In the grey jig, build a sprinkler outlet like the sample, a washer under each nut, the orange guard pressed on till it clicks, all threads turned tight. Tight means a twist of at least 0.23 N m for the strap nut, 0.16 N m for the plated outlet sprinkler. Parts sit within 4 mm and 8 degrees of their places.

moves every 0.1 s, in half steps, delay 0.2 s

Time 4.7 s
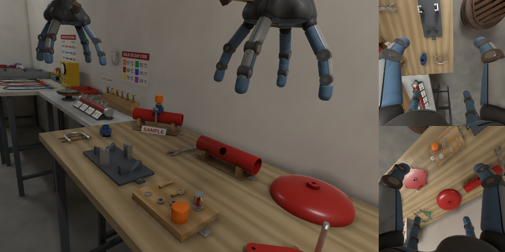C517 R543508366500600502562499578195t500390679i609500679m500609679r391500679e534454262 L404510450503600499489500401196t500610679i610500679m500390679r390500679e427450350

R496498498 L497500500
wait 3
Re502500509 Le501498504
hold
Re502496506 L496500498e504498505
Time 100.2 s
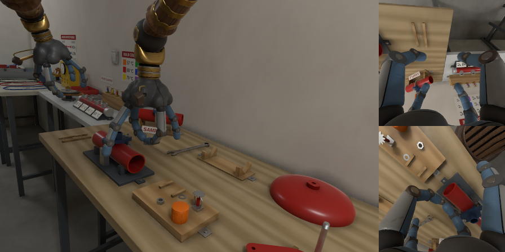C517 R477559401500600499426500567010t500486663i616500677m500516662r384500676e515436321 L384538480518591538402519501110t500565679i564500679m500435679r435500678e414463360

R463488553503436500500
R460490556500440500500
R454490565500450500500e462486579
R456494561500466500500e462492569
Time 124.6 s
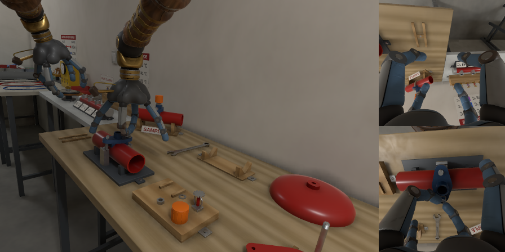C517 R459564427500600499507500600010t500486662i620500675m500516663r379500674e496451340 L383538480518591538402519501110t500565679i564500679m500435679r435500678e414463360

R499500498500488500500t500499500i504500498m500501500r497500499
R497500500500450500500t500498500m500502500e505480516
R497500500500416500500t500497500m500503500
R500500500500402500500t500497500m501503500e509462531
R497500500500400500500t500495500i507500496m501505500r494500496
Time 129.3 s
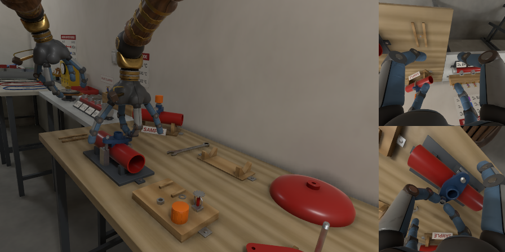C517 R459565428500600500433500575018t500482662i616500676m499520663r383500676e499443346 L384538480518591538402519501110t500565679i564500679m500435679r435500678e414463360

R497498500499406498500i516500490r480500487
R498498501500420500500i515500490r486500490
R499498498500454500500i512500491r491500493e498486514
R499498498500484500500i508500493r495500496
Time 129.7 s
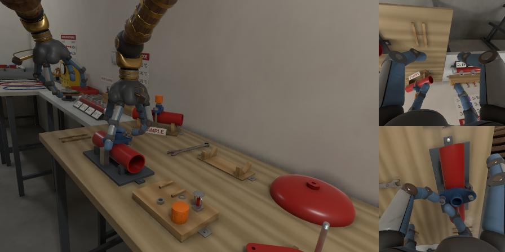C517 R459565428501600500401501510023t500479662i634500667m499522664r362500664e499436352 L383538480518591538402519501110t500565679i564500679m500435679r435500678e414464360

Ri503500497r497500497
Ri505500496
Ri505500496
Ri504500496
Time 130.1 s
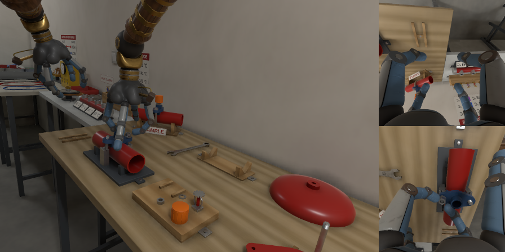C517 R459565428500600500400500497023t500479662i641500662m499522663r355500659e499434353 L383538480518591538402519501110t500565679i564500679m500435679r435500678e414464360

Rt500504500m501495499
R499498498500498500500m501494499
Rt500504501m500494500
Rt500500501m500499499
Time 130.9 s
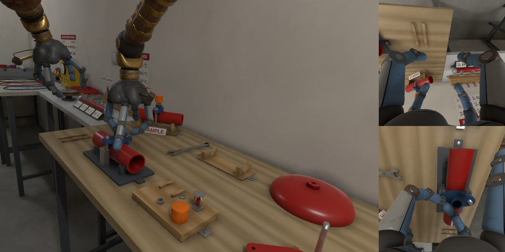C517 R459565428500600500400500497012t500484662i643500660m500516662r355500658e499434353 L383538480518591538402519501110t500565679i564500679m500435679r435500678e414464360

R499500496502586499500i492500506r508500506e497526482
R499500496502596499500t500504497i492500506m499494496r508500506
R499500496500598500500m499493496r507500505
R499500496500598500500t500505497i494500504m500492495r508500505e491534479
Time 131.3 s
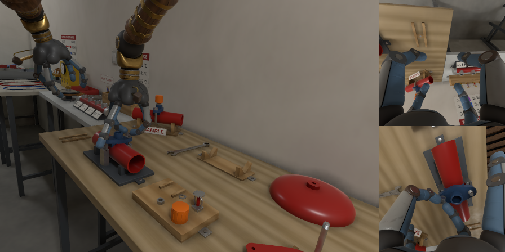C517 R459565428500600500410500543011t500485662i635500667m500515662r365500666e499437350 L383538480518591538402519501110t500565679i564500679m500435679r435500678e414463360

R499500496500598500500t500505496i494500504m500491494r507500504
R499500496500596500500t500506496i494500503m500490493r507500504e490534477
R499500496502596499500i495500503m500488492r507500504
R498500497502574499500t500506496i495500503r507500503
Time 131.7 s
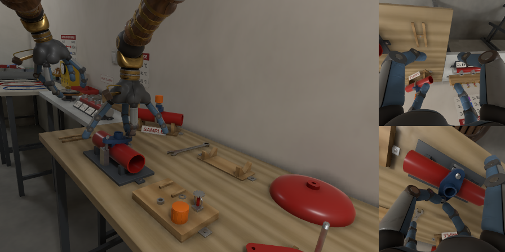C517 R459565427500600500465500594010t500485662i628500671m500516662r374500672e498445345 L383538480518591538402519501110t500565679i564500679m500435679r435500678e414463360

R498500497500534500500i493500503m500487491r506500503
hold
Ri496500502r503500502
Ri497500502
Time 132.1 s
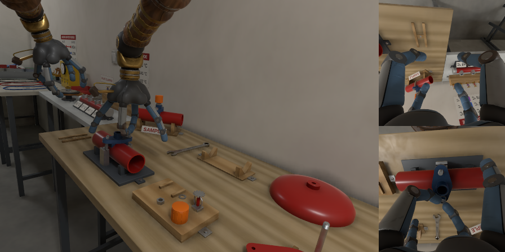C517 R459565427500600500508500600010t500486662i620500675m500516663r382500676e496451340 L383538480518591538402519501110t500565679i564500679m500435679r435500678e414463360

R498502497502500499500t500503498i499500501m500493495r501500500
Rt500501500i501500499m500499500r499500499
R498502497500478500500t500499500m500501500r498500499e502486513
R499502498498436501500t500498500m500502500
R499500498500408500500t500497500m501503500
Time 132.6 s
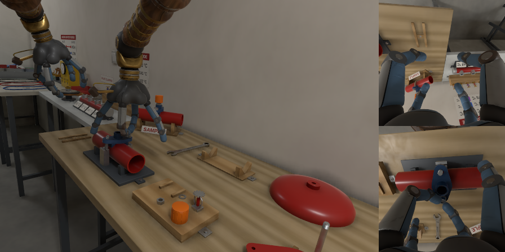C517 R459565427501600500508500600010t500486662i618500676m500516663r384500677e496451340 L383538480518591538402519501110t500565679i564500679m500435679r435500678e414463360

R497498500500400500500t500496500m501503500e507464532
R497498500500400500500t500496500m501504500
R497498500500402500500e503466533
R496498501500402500500i512500494m500501500r488500493
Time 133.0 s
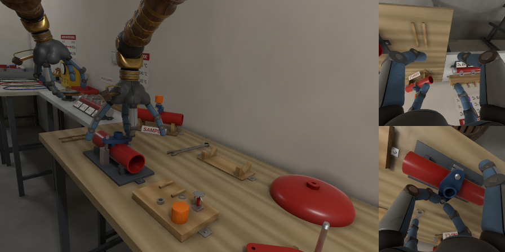C517 R459565427500600500449500586017t500483662i619500675m500519663r382500676e498444345 L384538480518591538402519501110t500565679i564500679m500435679r435500678e414463360

R498496501499404498500t500499501i516500491r483500490
R497498500499408498500i516500490r483500490e496472528
R496498498498436501500i515500489r486500491
R499498498498472501500i511500491r489500491
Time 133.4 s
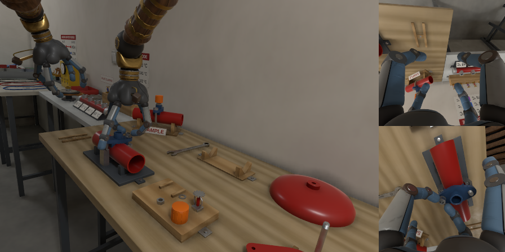C517 R459565428501600500404501527022t500480662i629500670m500521663r372500671e499437351 L383538480518591538402519501110t500565679i564500679m500435679r435500678e414463360

R498498497500492500500i507500494r493500494
hold
hold
Rt500502500i502500499m500498500r498500499
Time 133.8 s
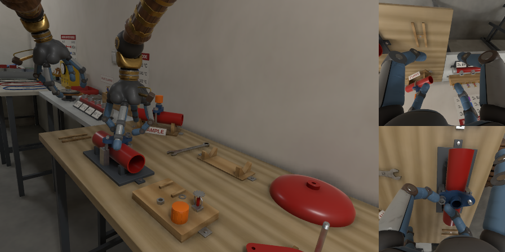C517 R459565428500600500400500496022t500479663i644500659m500521663r357500660e499434353 L383538480518591538402519501110t500565679i564500679m500435679r435500678e414463360

R500498500500500500500t500505500m500495500
Rt500505500
Rt500505500m500495500
R499498498500502500500t500501499i499500501m500498498
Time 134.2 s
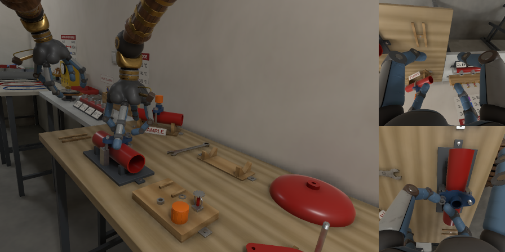C517 R459565428500600500400500496016t500483663i646500657m500518663r354500658e499434353 L383538480518591538402519501110t500565679i564500679m500435679r435500678e414463360

R498500497500508500500t500503497i496500503m500495496r502500501
R498500497500542500500i495500505r503500503e497540472
R498500497500580500500t500505497i493500505m500494497r504500503
R499500496502596499500i492500506r502500502
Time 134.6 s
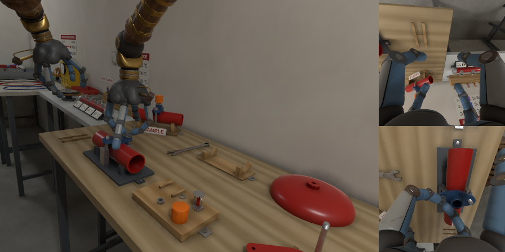C517 R459565428501600500400501504013t500484663i644500660m500517662r358500661e499434353 L383538480518591538402519501110t500565679i564500679m500435679r435500678e414463360

R498500497502598499500i492500506m500493496r503500503
R498500497502598499500t500506496i492500505m500492495r506500505e489536476
R498500497500598500500i492500505m500491494r505500503
R498502497500598500500t500506496i492500505m501490493r503500502e485536476
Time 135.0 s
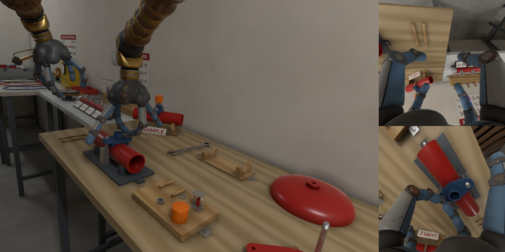C517 R459565428500600500428500569013t500484663i635500666m499517663r361500664e498444345 L384538480518591538402519501110t500565679i564500679m500435679r435500678e414464360

R498502497502600499500t500507495i494500504m501489492r502500501
R498500497502586499500i493500504m500488491
R498502497500546500500i493500504m500487491r499500499
Rt500507495i493500503r498500499e497500502
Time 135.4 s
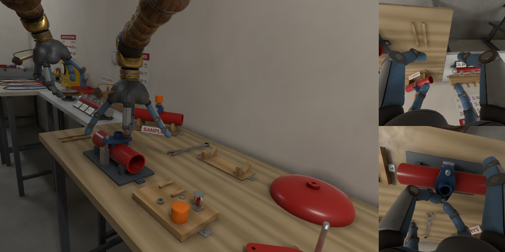C517 R459565427500600500495500600013t500485662i626500672m500517663r371500671e495453339 L383538480518591538402519501110t500565679i564500679m500435679r435500678e414463360

hold
Ri496500502r497500498
Rt500504497i499500501m500492494r499500499
R498500497500500500500t500501499i501500500m500498499r501500501
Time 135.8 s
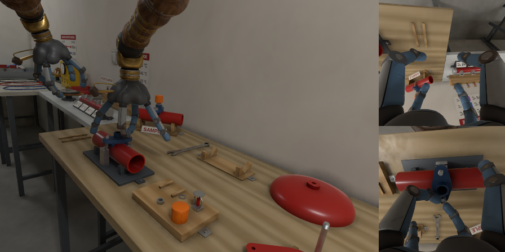C517 R459565427500600500508500600013t500485662i618500676m500517663r372500672e494455337 L383538480518591538402519501110t500565679i564500679m500435679r435500678e414463360

R498500497500484500500t500499500i502500499m500501500
R497500500500442500500t500498500m500502500
R497500500500408500500t500497500m501503500e513464530
R498500501500400500500t500497500m501503500
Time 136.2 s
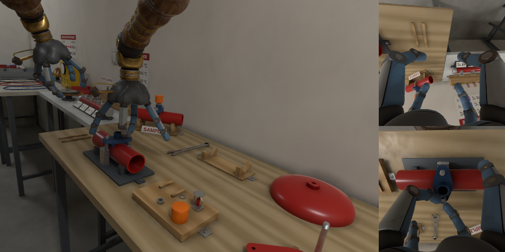C517 R459565427500600500497500600014t500485662i618500676m499518663r374500673e494454338 L383538480518591538402519501110t500565679i564500679m500435679r435500678e414463360

R498498501500400500500t500496500i511500494r492500495e511460532
R497498500500400500500i517500490r490500493
R497496500500400500500t500498501i516500490r490500493e506464531
R497498500500402500500i515500490r491500493
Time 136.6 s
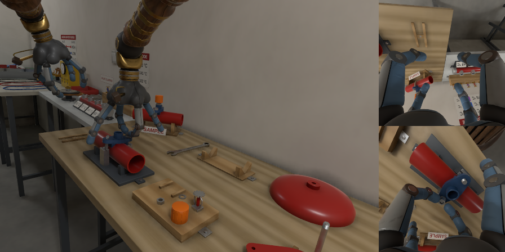C517 R459565427500600500428501569021t500480662i625500673m500521663r369500670e497446344 L383538480518591538402519501110t500565679i564500679m500435679r435500678e414463360

R497498500500406500500i511500491r491500492
R499498498498436501500i508500494r495500496e500478520
R498498497498472501500r495500496
R499498498500492500500i502500498r495500496
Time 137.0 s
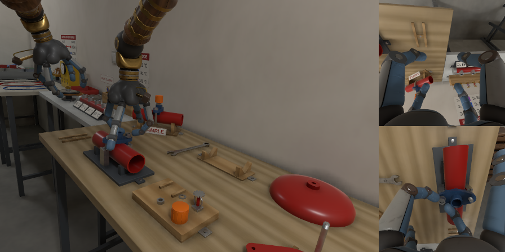C517 R459565428500600500400500504023t500479663i643500660m500521663r360500663e499439349 L383538480518591538402519501110t500565679i564500679m500435679r435500678e414463360

Rr496500496
hold
hold
Rt500505500m500495500
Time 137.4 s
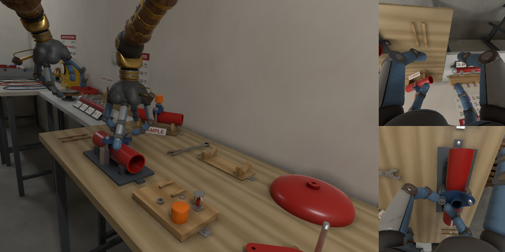C517 R459565428500600500400500496023t500479663i645500658m500521663r356500659e499437351 L383538480518591538402519501110t500565679i564500679m500435679r435500678e414463360

R499498498
Rt500505500m500494500
Rt500502499m500497498
Rt500503497i497500503m500495496r503500503
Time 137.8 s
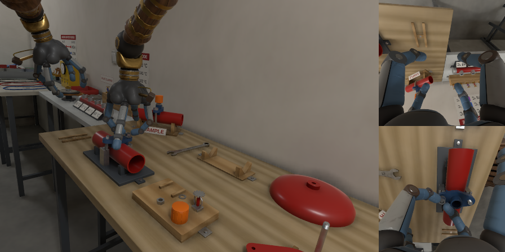C517 R459565428500600500400500497014t500483663i646500658m500517664r354500658e499437351 L383538480518591538402519501110t500565679i564500679m500435679r435500678e414463360

R499500498500508500500i495500505r506500505
R499500498500542500500t500504498i493500506m500495497r508500506
R500498497502580499500t500504498i492500506r508500506e495526484
R500498497502596499500t500504498i494500505m499494497r508500506
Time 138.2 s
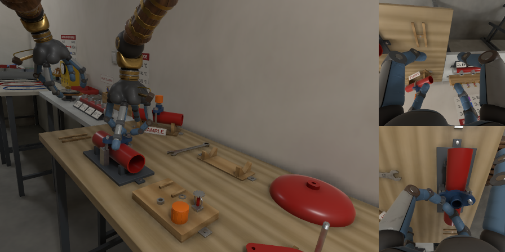C517 R459565428500600500400500504011t500484662i643500660m500515662r358500661e499437350 L383538480518591538402519501110t500565679i564500679m500435679r435500678e414463360

R500500497500598500500t500504497i492500505m499493496r507500505
R500500497500596500500t500505497r508500505e489534478
R499500496502596499500t500505496i496500503m500491494r508500505
R498500497502598499500t500506496i493500504r507500504e486536478
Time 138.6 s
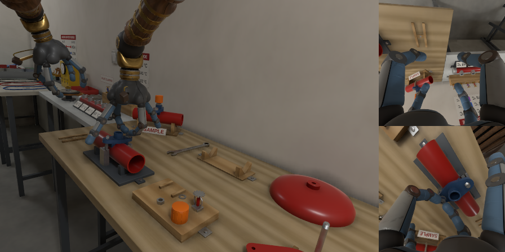C517 R459565428500600500428500570010t500485662i633500668m500515663r368500668e498444345 L383538480518591538402519501110t500565679i564500679m500435679r435500678e414463360

R498500497500600500500m500489493r507500504
R499500496500586500500t500506496i495500503m500488492r506500503
R499502496500544500500t500507495i494500503m500488491r506500503
Ri493500503r505500503
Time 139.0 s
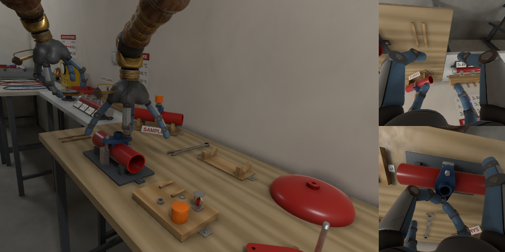C517 R459565427500600500496500600010t500486662i625500673m500516663r377500673e495452339 L383538480518591538402519501110t500565679i564500679m500435679r435500678e414463360

R499502498500500500500
Rt500506496i495500502r503500501
R499498498
hold
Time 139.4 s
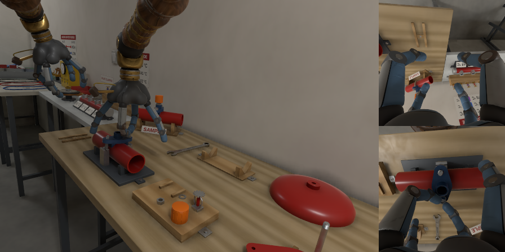C517 R459565427500600500508500600010t500486662i617500676m500516663r383500677e494455337 L383538480518591538402519501110t500565679i564500679m500435679r435500678e414463360

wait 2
R499500498t500504497m500491494
R498502497502494499500t500501499m500497498
R499502498502458499500t500499500m500501500
R499502498499416498500t500498500m500502500e512466529
R497500500499400498500t500497500m500503500
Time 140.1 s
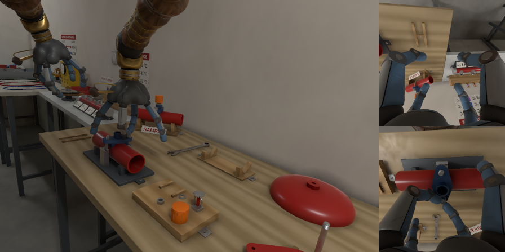C517 R459565427500600500501500600010t500486662i616500676m500516663r384500676e494455337 L383538480518591538402519501110t500565679i564500679m500435679r435500678e414463360

R497498500498398501500t500497500m501503500e511460532
R497498500498398501500t500495500i507500497m501504500r493500497
R497498500500400500500i516500491r482500490e507464532
R496498498500402500500t500497501i517500490r480500488
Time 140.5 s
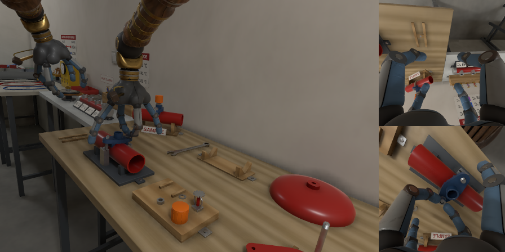C517 R459565427501600500431501573017t500482662i616500676m500519663r384500676e497447343 L384538480518591538402519501110t500565679i564500679m500435679r435500678e414463360

R497496500500404500500i516500489r481500487
R497498500498426501500i512500492r487500491e500476523
R497498500498462501500i509500494r492500494
R499498498500488500500i507500495r496500497
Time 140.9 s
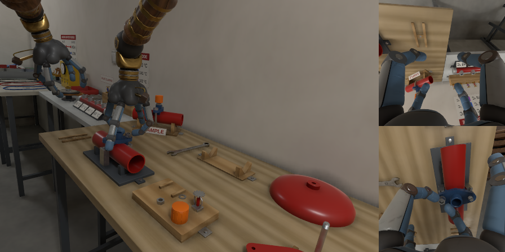C517 R459565427501600500400501507023t500479663i636500665m500522663r361500663e499440349 L383538480518591538402519501110t500565679i564500679m500435679r435500678e414463360

Ri505500496r499500499
Rr497500497
Rm500499500r498500498
Rr497500498
Rt500505500m500495500r498500498
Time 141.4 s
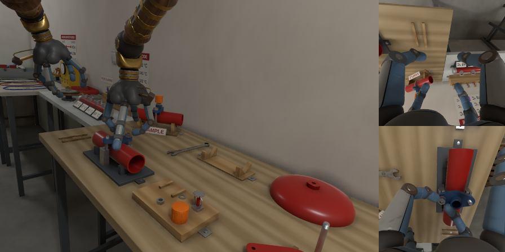C517 R459565427500600500400500497023t500479663i646500658m500522663r356500659e499438350 L383538480518591538402519501110t500565679i564500679m500435679r435500678e414463360

R499498498500498500500m500495500
Rt500505500m501494500
R500498497t500501499m501498498
R500498497500502500500t500503498i498500502m501495496r503500503
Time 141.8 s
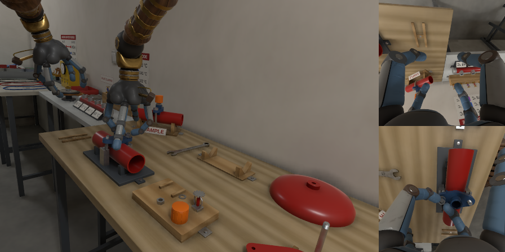C517 R459565427500600500400500496015t500483663i646500657m499518664r354500658e499438350 L383538480518591538402519501110t500565679i564500679m500435679r435500678e414463360

Ri495500505r508500506
R499500498500522500500t500503498i492500507m501495497
R499500498502562499500t500504498i492500507m500494497r508500506
R500498497502590499500t500504497i492500506m499493496r508500506e494528479
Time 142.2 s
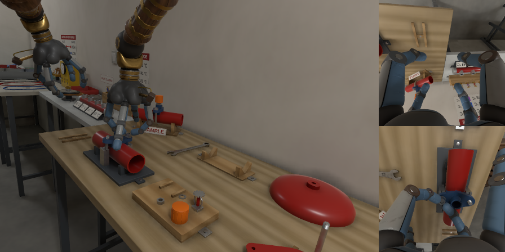C517 R459565427500600499400500499013t500484663i643500660m500517662r360500662e499438350 L383538480518591538402519501110t500565679i564500679m500435679r435500678e414463360

R500500497500598500500t500505497i492500506r508500505
R500500497500598500500t500505496i494500504m498492495r508500505e490534477
R500500497502598499500i495500504m498492495r508500505
R500500497502598499500t500505496i497500502m498491494r508500504e486536475
